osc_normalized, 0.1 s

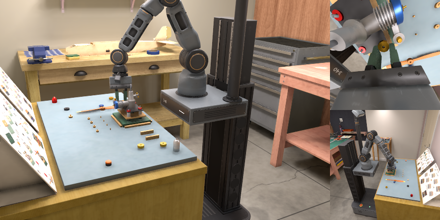R 414 -22 95, 5 22 -97, 97 -24 0, 23. Base. Camera 852 1285 550, -42 -84 -34, -90 44 2

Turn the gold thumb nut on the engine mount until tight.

[-0.013, 0.004, 0.000, 0.000, 0.001, -0.143, 1.00, 0.000, 0.000, 0.000]
